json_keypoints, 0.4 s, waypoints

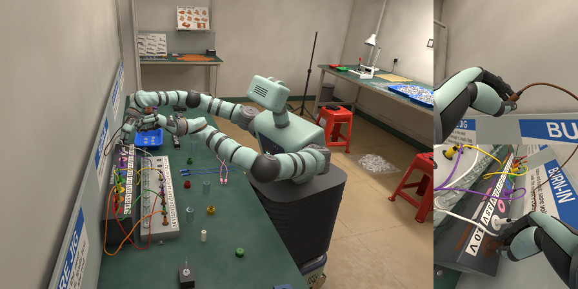R 751 -333 145, 31 -15 -94, 54 84 4, 4, tips 10 30 104, 20 46 106, 5 47 105. L 756 8 351, 89 -31 -33, -44 -43 -79, 7, tips 12 -30 104, 20 -49 105, 5 -49 105. Base. Camera 964 902 747, -44 -78 -45, -88 47 5
{"right": {"points": [713.9, -314.5, 257.4, 744.9, -342.6, 144.3, 757.6, -322.7, 145.4], "thumb": [9.7, 30.4, 104.1], "index": [19.9, 45.7, 105.7], "middle": [5.0, 47.4, 105.1]}, "left": {"points": [648.5, 44.7, 391.2, 749.7, 2.2, 340.9, 761.5, 13.7, 362.0], "thumb": [11.6, -29.7, 104.4], "index": [19.6, -49.0, 105.0], "middle": [4.7, -49.2, 105.3]}, "base": [0.0, 0.0, 0.000]}

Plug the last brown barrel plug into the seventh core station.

{"right": {"points": [710.7, -322.7, 253.2, 745.6, -344.0, 140.0, 756.3, -327.2, 141.9], "thumb": [14.0, 45.9, 98.5], "index": [17.6, 36.1, 101.9], "middle": [4.7, 40.3, 101.9]}, "left": {"points": [650.2, 43.6, 392.7, 752.3, 2.7, 343.9, 761.3, 11.2, 359.6], "thumb": [13.4, -45.9, 98.4], "index": [18.2, -40.4, 101.9], "middle": [5.0, -41.5, 101.5]}, "base": [0.3, -0.6, 0.001]}
